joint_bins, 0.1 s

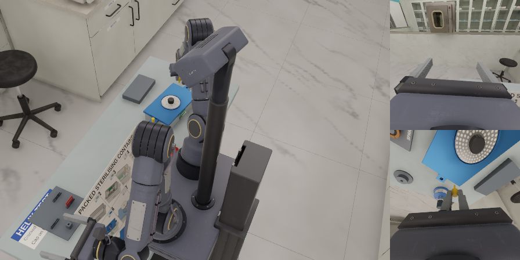R joints 26 23 -31 108 0 12 -1, 343 -581 156, 24 -32 -92, 80 60 0, 14. L joints 93 -22 -8 144 87 89 33, 249 414 419, 99 15 -7, 14 -98 -10, 110. Torso joints 570. Base. Camera -220 701 1421, 22 -61 -76, -91 -40 6

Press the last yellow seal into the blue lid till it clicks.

133 138 125 121 134 126 135 1 128 128 128 128 128 128 128 255 128 128 128 128
